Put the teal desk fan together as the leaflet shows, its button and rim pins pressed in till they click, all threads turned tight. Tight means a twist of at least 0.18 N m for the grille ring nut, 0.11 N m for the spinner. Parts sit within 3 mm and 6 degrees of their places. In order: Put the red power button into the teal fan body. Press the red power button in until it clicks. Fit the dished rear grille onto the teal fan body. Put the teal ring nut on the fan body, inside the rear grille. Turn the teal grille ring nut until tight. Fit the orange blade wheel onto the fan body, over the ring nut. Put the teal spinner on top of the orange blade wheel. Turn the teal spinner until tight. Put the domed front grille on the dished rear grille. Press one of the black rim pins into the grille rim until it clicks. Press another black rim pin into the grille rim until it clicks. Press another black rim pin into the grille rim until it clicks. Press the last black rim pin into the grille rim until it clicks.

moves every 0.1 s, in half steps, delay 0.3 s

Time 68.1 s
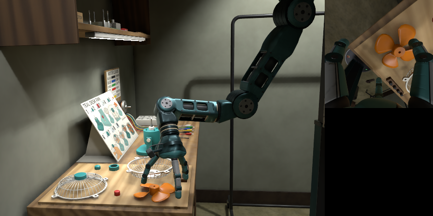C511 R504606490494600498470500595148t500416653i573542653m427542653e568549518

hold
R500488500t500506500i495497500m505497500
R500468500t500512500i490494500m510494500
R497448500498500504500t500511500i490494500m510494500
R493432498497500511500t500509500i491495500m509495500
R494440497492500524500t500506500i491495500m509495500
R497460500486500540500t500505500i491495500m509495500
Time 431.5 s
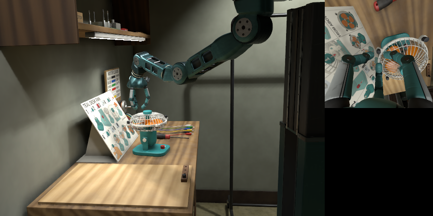C511 R469570638500600500548500412028t500478652i519511653m481511652e524526577

R479440451510526510500
R469480420512542519500
R462524394512558527500
R462546380507564534500
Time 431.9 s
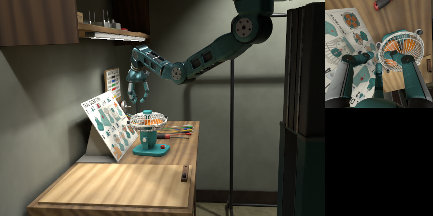C511 R468560635497600503542503409028t500478652i519511653m481511652e522525576

R468550380504562540500
R475552382497562544500
R481552382488562546500
R488552383483558549500
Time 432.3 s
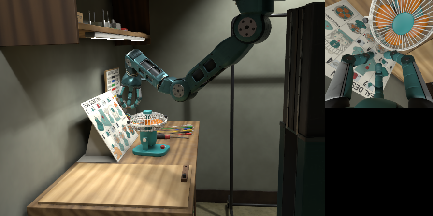C511 R459564612478596515498515401028t500478652i519511653m481511652e521540559

R492552382475556550500
R496548387467554550500
R497546391460552551500
R501544395451550548500
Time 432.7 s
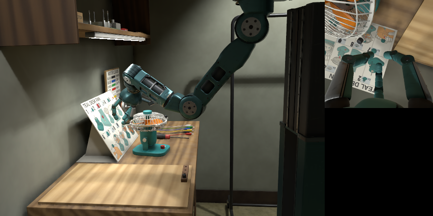C511 R455576586454586523452498412028t500478652i519511653m481511652e528553541

R503538400443548544500
R502532405436546540500
R502526408431546534500
R499516414424546527500
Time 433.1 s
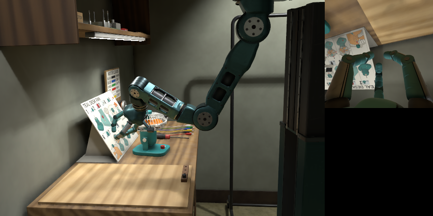C511 R454584565435573522433458439028t500478652i519511653m481511652e539562531

R499508422421546518500
R508504432422546507500
R523504443422548496500
R543504455428550487500
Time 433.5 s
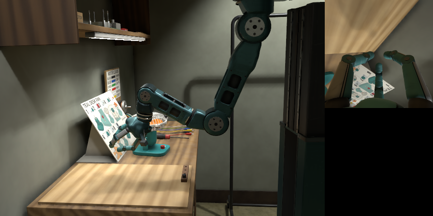C511 R454590542423563513437422503028t500478652i519511653m481511652e547566528

R558504465436552481500
R573508473442552472500
R583510481449554468500
R590510488457554466500
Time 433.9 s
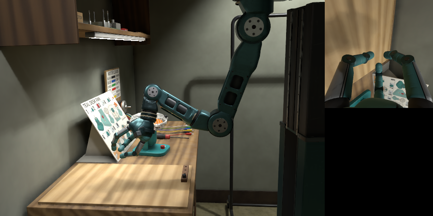C511 R460591531428569506446439558028t500478652i519511653m481511652e551567528

R594512492465556462500
R595514494469558461500
R599514495473558459500
R599514495479558460500
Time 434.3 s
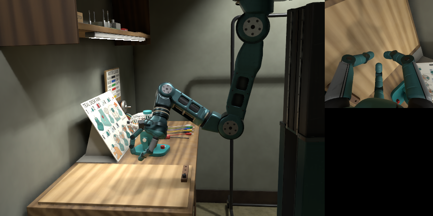C511 R481594526450587502473482595028t500478652i519511653m481511652e561569528

R595512497485560460500
R582512498491554464500
R568510497495544472500
R545506499498530480500
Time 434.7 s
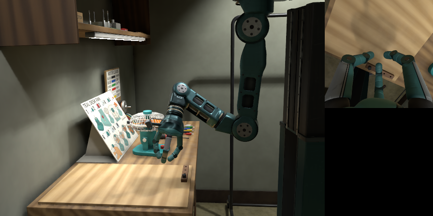C511 R503597524479598500515503599028t500478652i519511653m481511652e573571525

R527504500499518487500
R514504501500510494500
R507502502500504497500
R503500500
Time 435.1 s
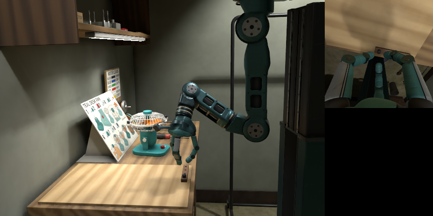C511 R517599524498600500543501590028t500478652i519511653m481511652e582571522

R500500500501500499500
hold
R500500500
R500502500
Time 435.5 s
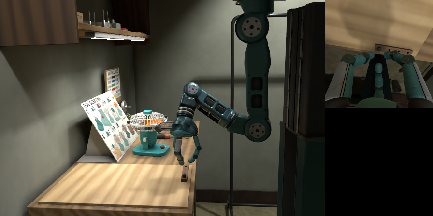C511 R518599524500600500546500589028t500478652i519511653m481511652e583571522

R499516501500502500500
R497530503
R498546504499502501500
R500554503
R500542500500502500500
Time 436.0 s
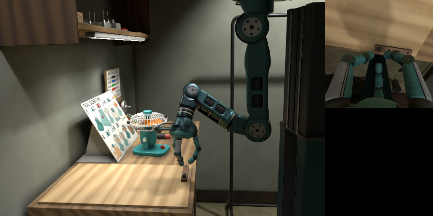C511 R518600524500600500546500589028t500478652i519511653m481511652e584571522

R500524500
R500512500
R500508500
hold
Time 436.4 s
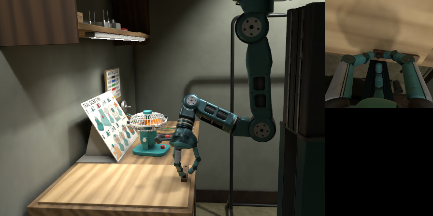C511 R518611524500600500548500588028t500478652i519511653m481511652e587571521

hold
R500500500
hold
hold
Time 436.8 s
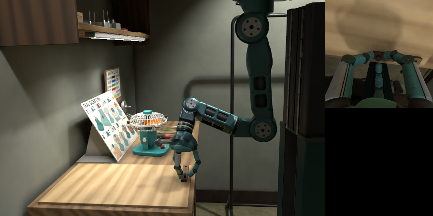C511 R518613524500600500548500588028t500478652i519511653m481511652e587570521

hold
R499500499
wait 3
Rt500505500i495497500m504498500
hold
Rt500505500m504498500
Rt500505500i495497500m504498500
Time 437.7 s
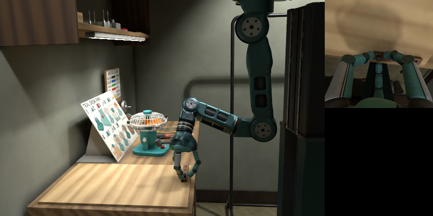C511 R518613524500600500548500588027t500478652i519511653m481511652e588570521

Rt500505500i495497500m504498500
Rt500505500i495497500m504498500
Rt500505500i495497500m504498500
Rt500502499i497498498m503498499
